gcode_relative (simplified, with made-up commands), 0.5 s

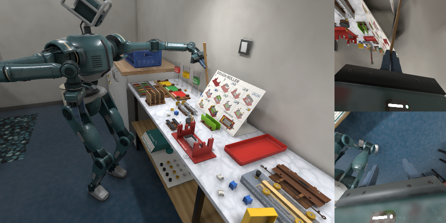R 270 -346 179, 0 1 -100, 51 -86 -1, 66. L 634 493 269, 72 -44 -53, 64 73 26, 5. Base. Camera 908 -841 597, -34 81 -48, 91 41 4

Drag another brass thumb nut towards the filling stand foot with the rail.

T2 G91 G1 X-22.3 Y-25.2 Z-4.1 A0.0 B0.0 C0.0 S0.1
